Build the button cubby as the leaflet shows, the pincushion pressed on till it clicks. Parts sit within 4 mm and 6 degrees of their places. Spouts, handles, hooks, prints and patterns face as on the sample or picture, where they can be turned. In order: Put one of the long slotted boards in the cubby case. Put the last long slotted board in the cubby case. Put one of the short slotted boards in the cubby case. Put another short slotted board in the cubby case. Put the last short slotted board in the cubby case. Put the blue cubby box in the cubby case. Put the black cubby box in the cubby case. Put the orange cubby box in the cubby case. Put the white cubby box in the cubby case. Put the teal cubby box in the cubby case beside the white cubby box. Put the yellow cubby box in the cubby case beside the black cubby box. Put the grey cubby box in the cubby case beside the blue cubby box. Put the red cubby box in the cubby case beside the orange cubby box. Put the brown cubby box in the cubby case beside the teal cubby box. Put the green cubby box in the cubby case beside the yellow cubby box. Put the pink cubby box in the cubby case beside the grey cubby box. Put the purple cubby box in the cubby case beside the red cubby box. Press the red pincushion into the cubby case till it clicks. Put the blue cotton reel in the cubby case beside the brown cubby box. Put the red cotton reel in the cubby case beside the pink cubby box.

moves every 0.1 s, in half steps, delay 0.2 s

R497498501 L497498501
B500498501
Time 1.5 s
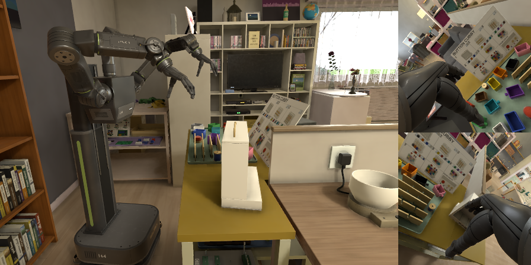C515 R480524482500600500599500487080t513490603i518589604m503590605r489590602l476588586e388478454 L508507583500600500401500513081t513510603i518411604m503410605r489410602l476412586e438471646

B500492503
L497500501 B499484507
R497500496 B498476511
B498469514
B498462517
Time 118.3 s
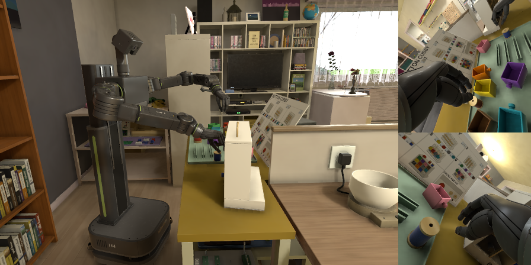C515 R522581488542591496591458495011t513527605i520551606m505551605r492534556l482533550e415529460 L531558589508599488443514581006t512469604i520452605m505451605r492466555l482467550e474516675

R536498631501488512500e586484560
R536500631499488511500e586488569
R538496632499488511500e585486578
R538498632501486512500
R537498629501486512500
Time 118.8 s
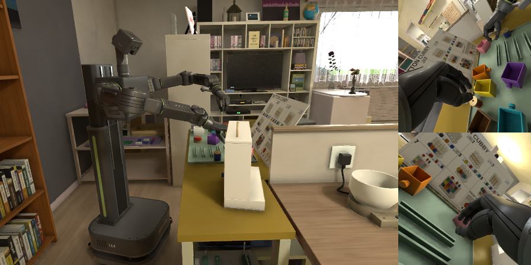C515 R532582520532595500595468505011t513527605i520551606m505551605r492534556l482533550e438526476 L531558589508599488443514581006t512469604i520452605m505451605r492466555l482467550e473515675

R535498625501488512500
R532498617499488511500
R525498593501490507500e547498577
R517498566500494504500e531498557
R507498533e517498536
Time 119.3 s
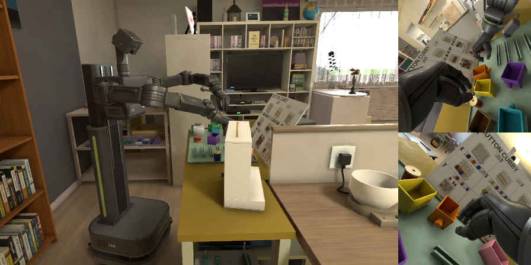C515 R540582547523597502596477514011t513527605i520551606m505551605r492534556l482533550e452525495 L531558589508599488443514581006t512469604i520452605m505451605r492466555l482467550e473515675

R501498514
R499498502
hold
hold
hold
hold
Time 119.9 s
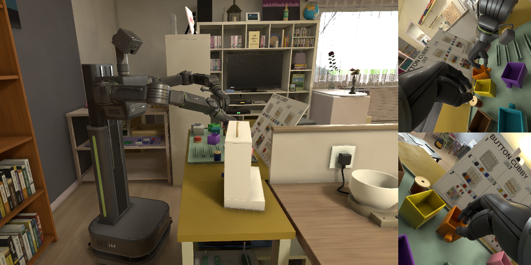C515 R542582552522597503596478515011t513527605i520551606m505551605r492534556l482533550e454524499 L531558589508599488443515581006t512469604i520452605m505451605r492466555l482467550e473515675

R496498495
hold
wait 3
R498506499502498501500
R498512499
R498522499
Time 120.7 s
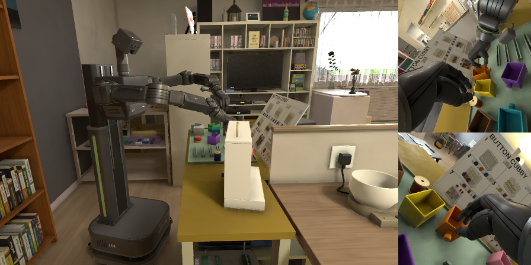C515 R541582551522597503596477515011t513527605i520551606m505551605r492534556l482533550e454524498 L531558589508599488443515581006t512469604i520452605m505451605r492466555l482467550e473515675

R496526498
R496526498
R498520499
hold
hold
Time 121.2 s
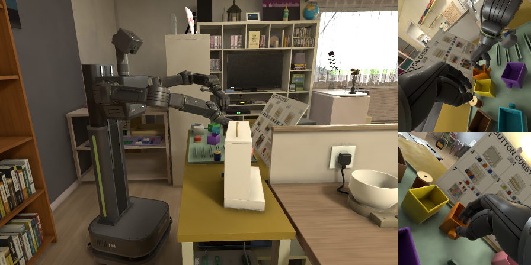C515 R542586551522598504596478515011t513527605i520551606m505551605r492534556l482533550e454527499 L531558589508599488443515581006t512469604i520452605m505451605r492466555l482467550e473515675

R498504499
Rt500503500i500497500m500498500
Rt500505500i500494500m500495500
hold
Rt500504500i500494500m500495500
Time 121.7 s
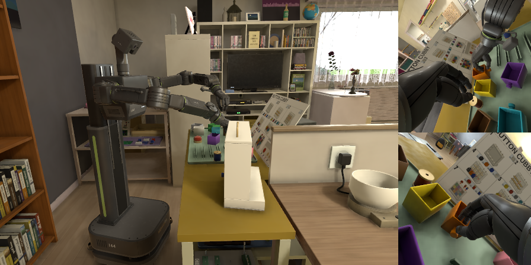C515 R541588551522598504596478515008t512529604i520550606m505551605r492534556l482533550e454528499 L531558589508599488443515581006t512469604i520452605m505451605r492466555l482467550e473515675

Rt500501500i500495499m500495500
Rt500499500i500498499m500495500
R496496498t500505499i499496499m500499499
R496488498t501511496i498495498m500498498r500500498l500500498
R496476498t502516494i498493498m500497497l501500498
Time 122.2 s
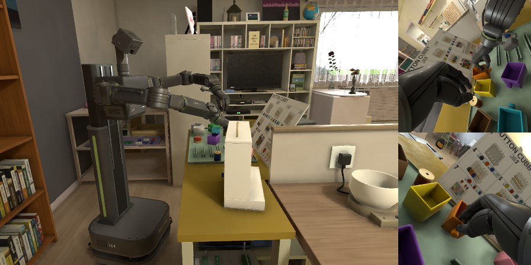C515 R542588551522598504596478515001t513531605i520545606m505544606r492534556l482533550e454528499 L531558589508599488443515581006t512469604i520452605m505451605r492466555l482467550e473515675

R492458494i498493497m499494497r500500497
R483446486i498492497m499492496l501501498
R462448468500504500500r500500498e479462459
R443458449r500500498l500500498
R422470429500506500500
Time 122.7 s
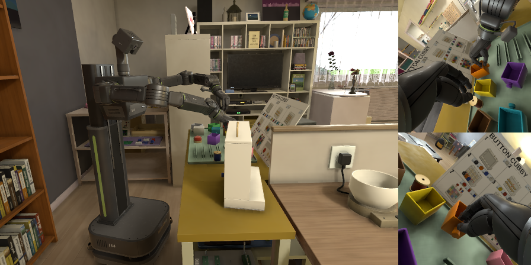C515 R540581550522597503596478515000t513534604i520545606m505546605r492534553l483533548e453525497 L531558589508599488443515581006t512469604i520452605m505451605r492466555l482467550e473515675

R410478418500508500500r500500498l500500498
R404484412500510500500e423488406
R404488408500508500500r500500498l500501498e416490412
R411490404501508503500e410490418
R416492398501508503500r500501498l500501498e407494427
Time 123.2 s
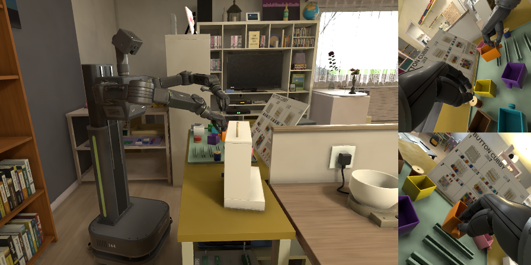C515 R521575532523597502597477509000t513534604i520545606m505546605r492534550l482534545e437519475 L531558589508599488443515581006t512469604i520452605m505451605r492466555l482467550e473515675

R424492393501510503500e402496434
R430494390499510502500e400498442
R437498384499510502500e399502450
R445498382499510502500r500501499
R457502377500512500500
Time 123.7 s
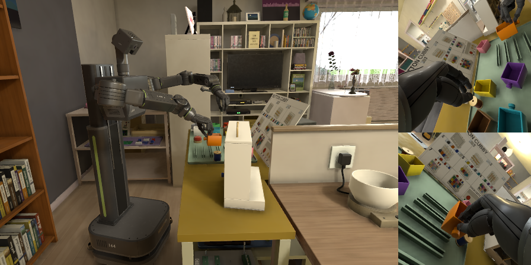C515 R506573511523597501597477503000t513534604i520545606m505546605r492535548l482535543e419518463 L531558589508599488443514581006t512469604i520452605m505451605r492466555l482467550e473515675

R469502376500512500500
R480504373500512500500
R487506373499510502500e451504490
R497510374499510502500e467502494
R510512376498510499500e488500498
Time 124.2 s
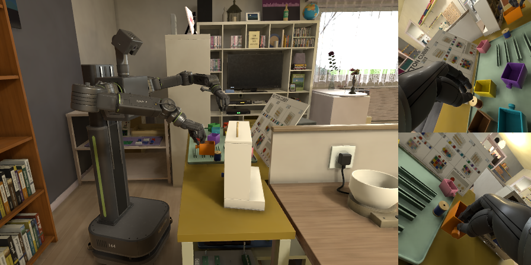C515 R498574484523597499597477495000t513534604i520545606m505546605r492535547l482535543e399521455 L531558588508599488443514581006t512469604i520452605m505451605r492466555l482467550e473516675

R521514377498510499500e508496502
R527512378498510499500e525494504
R532510394498510499500t501512496r499501500l500501500e533496506
R532506415498508499500
R528504447
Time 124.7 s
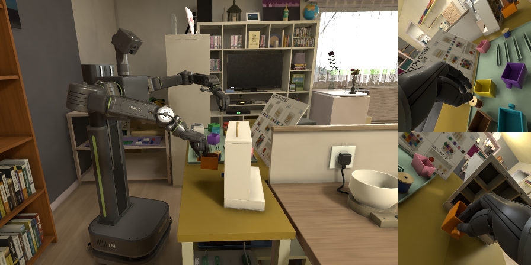C515 R501577456522598498597478488000t513534604i520545606m505546605r492535547l482535543e396520455 L531558588508599488443514581006t512469604i520452605m505451605r492466555l482467550e474515675

R521500473
R512498491
hold
hold
hold
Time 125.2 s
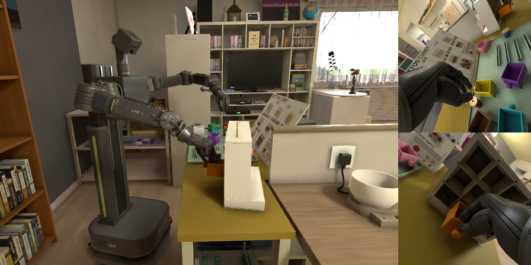C515 R506578446522598497596478485000t512534604i520544606m505545605r491536547l481536543e402520456 L531558588508599488443514581006t512469604i520452605m505451605r492466555l482467550e473515675

hold
hold
R500498504
R501498507t502513495
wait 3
R496498503504504497500
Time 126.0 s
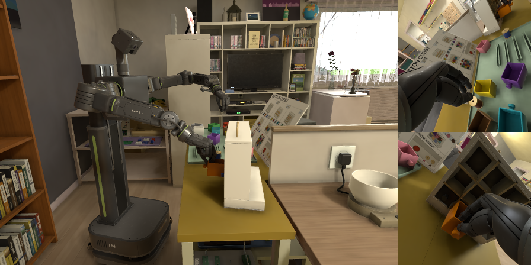C515 R506578446522597496596478485000t512534604i520544606m505545605r491536547l481536543e402520456 L531558588508599488443514581006t512469604i520452605m505451605r492466555l482467550e473515675

R498500504505506496500
R504500502506506494500
R509500500505506496500
R512500499502504496500
R510498499
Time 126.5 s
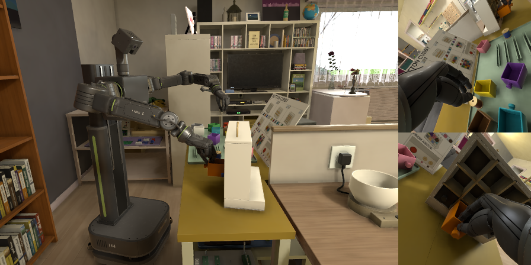C515 R507579447524597498595476482000t512534604i520544606m505545605r491536547l481536543e402521456 L531558588508599488443514581006t512469604i520452605m505451605r492466555l482467550e473515675

R506498501
hold
R499498502
hold
hold
R505498498501500498500
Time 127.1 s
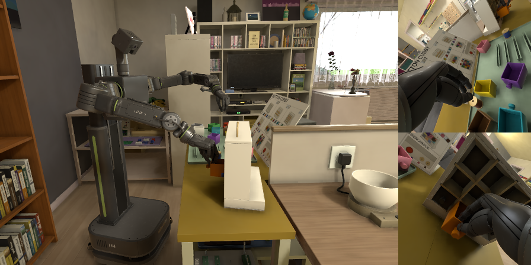C515 R509579446525597498595475480000t512534604i520544606m505545605r491536547l481536543e404521456 L531558588508599488443514581006t512469604i520452605m505451605r492466555l482467550e473515675

R515498497502502496500
R530498496500502484500
R539498496497502471500
R534500496496500466500
R525500500494498465500t502510497i499494498m500495498
R512498502489496469500t501503499i500498499m500498499
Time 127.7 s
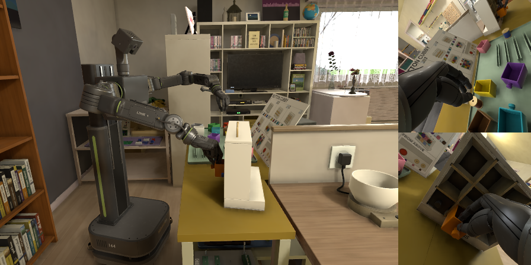C515 R514579445533594498592468479000t512534604i520544606m505545605r491536547l481536543e407523457 L531558588508599488443514581006t512469604i520452605m505451605r492466555l482467550e473515675

R504494502485494474500t500499500i500501500m500500499
R497490501486496475500t500499500m500501500
R495488502489498474500t500498500i499501500m500502500
R494486499493500478500t500498500i499502500m500502500
R494484499496500486500i499502499m500502499
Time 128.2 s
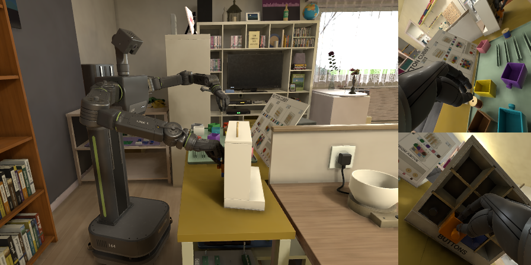C515 R518578445553585492583447486002t513532605i520547606m505547606r491536547l481536543e403535457 L531558588508599488443514581006t512469604i520452605m505451605r492466555l482467550e473515675

R488486501t500499499
R479490505i500502500r500499502l500499502
R465500506500500500500i501501500
R456508506501500503500r500498505l501498505
R456524506501500510500t500500501r500500504l500499502
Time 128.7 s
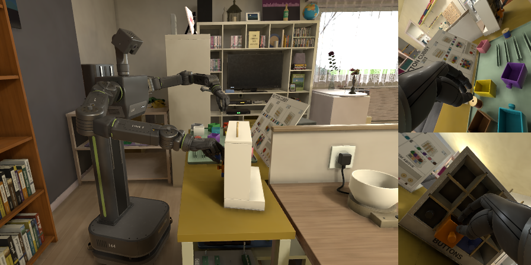C515 R516576445561579490578439488006t512530604i519549605m505549605r491536548l481535543e398541457 L531558588508599488443514581006t512469604i520452605m505451605r492466555l482467550e473515675

R465534506503500515500r500500503l501498503
R486538506504500518500r500500502l501499502
R506532501502500517500
R526520498501500512500r500500502
R534508496501500507500l500500501
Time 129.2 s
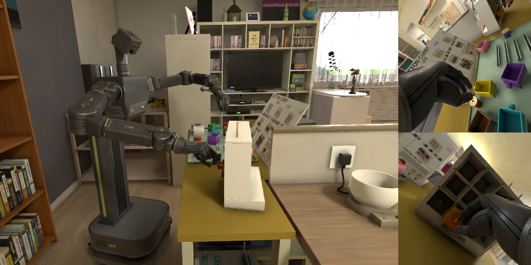C515 R508581446554583491582445486007t512530605i520549605m505549605r491535553l482533548e393539456 L531558588508599488443514581006t512469604i520452605m505451605r492466555l482467550e474515675

R530500498r500500501l500500501
R521496500
R509496500r500499501
hold
hold
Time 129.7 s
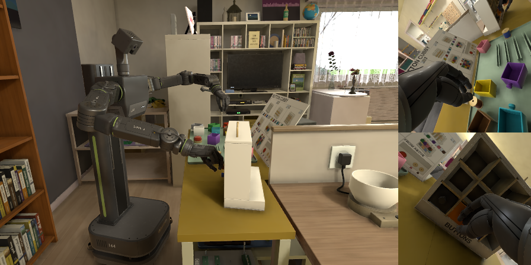C515 R514584445550587492585450486007t512530605i520549605m505549605r491535555l482532550e401537457 L531558588508599488443514581006t512469604i520452605m505451605r492466555l482467550e474515675

hold
R491494504t500498500i500502500m500502501
R483488514
R475484534499498502500
R470482561500498504500
R470486590500498504500
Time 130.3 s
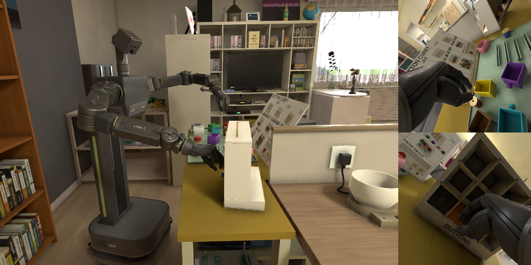C515 R514583445550586492585450486009t512529605i520550605m505551605r491534556l482532550e400537456 L531558588508599488443514581006t512469604i520452605m505451605r492466555l482467550e473515675

R473492613502498505500e488502498
R477498626501496507500
R479500632501496507500
R479500632501496507500
R479498632501496507500
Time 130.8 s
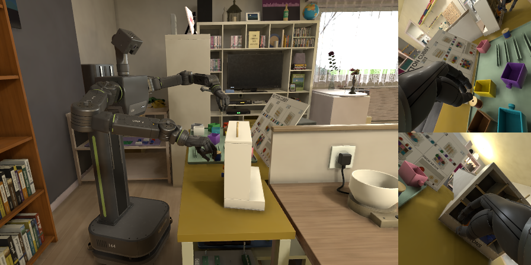C515 R508581465546588493587453487011t512528605i520551605m505551606r491534556l482532550e396537456 L531558588508599488443514581006t512469604i520452605m505451605r492466555l482467550e473515675

R478500629501496507500
R478500629501496507500
R478500629501496507500e555522520
R477498631501496507500e564522525
R479498632501496507500e572524532
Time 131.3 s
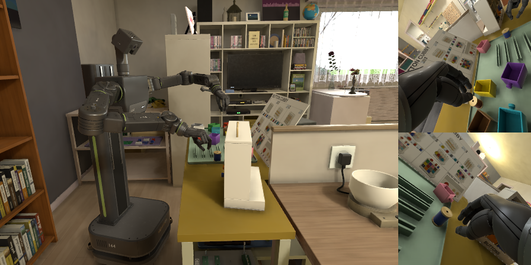C515 R504581497541591494590458490011t512528605i520551605m505551606r491534556l482532550e404543458 L531558589508599488443514581006t512469604i520452605m505451605r492466555l482467550e474515675

R479500632501496507500
R480500630501496507500
R479500627501496507500
R480498621501496507500e581524560
R480498617502496505500e597464557
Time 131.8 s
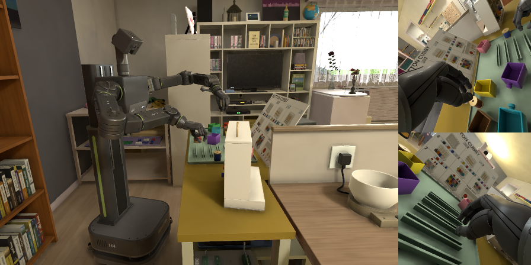C515 R500582523537593495592463491011t512528605i520551605m505551606r491534556l482532550e417548465 L531558589508599488443514581006t512469604i520452605m505451605r492466555l482467550e474515675

R480498617503496506500e622376568
R479498618501496507500e635316595
R480498617498498508500e622314624
R480498617498500508500e596350651
R479498620500500509500e570394653
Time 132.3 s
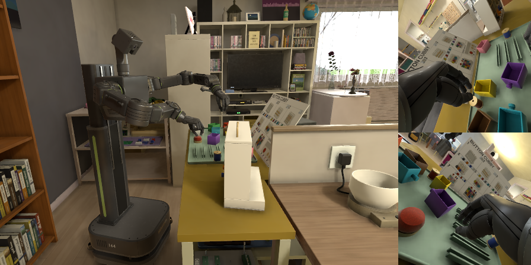C515 R496582551533594498594467494011t512528605i520551605m505551606r491534556l482532550e441534480 L531558589508599488443514581006t512469604i520452605m505451605r492466555l482467550e473515675

R477500624501498507500e550430652
R477498628501496507500e534452643
R477500628501496507500e524476633
R477500626501496507500e514492621
R479498623501496507500e506502615
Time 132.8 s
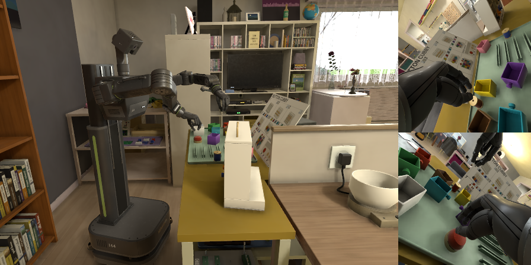C515 R492582578528596497596472495011t512528605i520551605m505551606r491534556l482532550e458511513 L531558589508599488443514581006t512469604i520452605m505451605r492466555l482467550e473515675

R480498605502496505500e501506596
R484498580503496504500e498506567
R488498548
R495498522
R496498507502500501500
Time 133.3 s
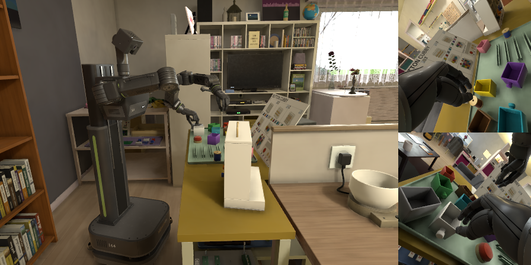C515 R488582603523597498597477497011t512528605i520551605m505551606r491534556l482532550e459510537 L531558589508599488443515581006t512469604i520452605m505451605r492466555l482467550e474515675

hold
hold
hold
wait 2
R498498495
hold
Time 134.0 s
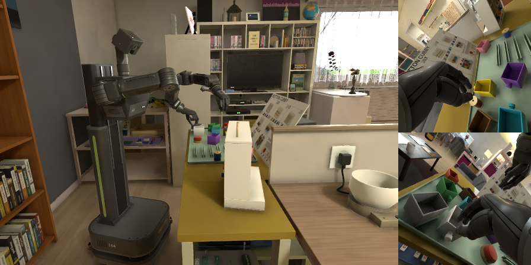C515 R488582606522598499597478498011t512528605i520551605m505551606r491534556l482532550e459511539 L531558589508599488443515581006t512469604i520452605m505451605r492466555l482467550e474515675

R498498495
hold
hold
hold
R498510499
R497522501
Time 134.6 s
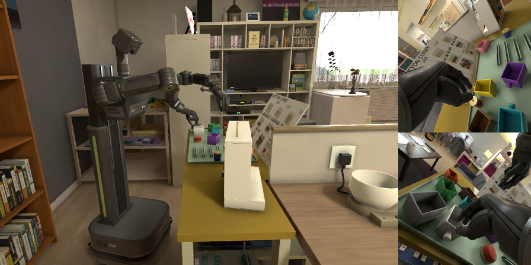C515 R488582605522598499597478498011t512528605i520551605m505551606r491534556l482532550e459510539 L531558589508599488443515581006t512469604i520452605m505451605r492466555l482467550e474515675

R497530501
R497528501
R498520499
hold
hold
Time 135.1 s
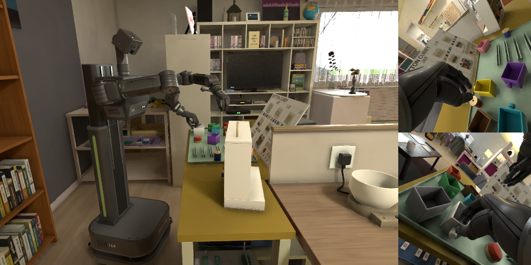C515 R488587606522598499597478498011t512528605i520551605m505551606r491534556l482532550e460514540 L531558589508599488443515581006t512469604i520452605m505451605r492466555l482467550e474515675

Rt500504500i500497500m500496500
Rt500506500i500495500m500494500
Ri500494500
Rt500505500i500494500m500494500
Rt500502499i500497500m500498499
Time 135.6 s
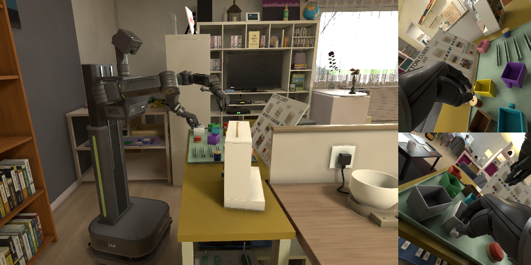C515 R488588606522598499598478498001t512533605i520547606m505547606r491534556l482532550e460514540 L531558589508599488443515581006t512469604i520452605m505451605r492466555l482467550e474515675

Rt501507497i499497498m500496497r500500499
R496498498t501513495i498495497m499495496r500500497l501500498
R496488498t502515494i498495497m499494496
R496476498
R496458491t502513495i499494498m500493497r500500498l501500498e496470491
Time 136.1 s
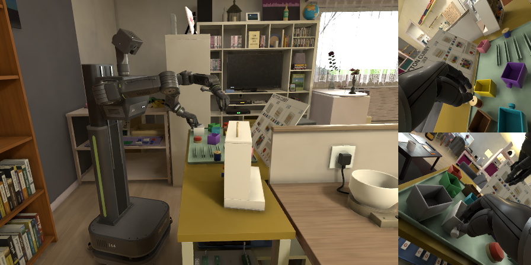C515 R488588606522598499597478498000t512534604i520546605m505546605r491534554l482532549e460514540 L531558589508599488443515581006t512469604i520452605m505451605r492466555l482467550e474515675

R496446478r500500498e494458477
R494448447500502500500i499493497r500500498l500500498e493450449
R490460417e492456426
R487474389500504500500r500500498l500500498e489460403
R487482373e476444405
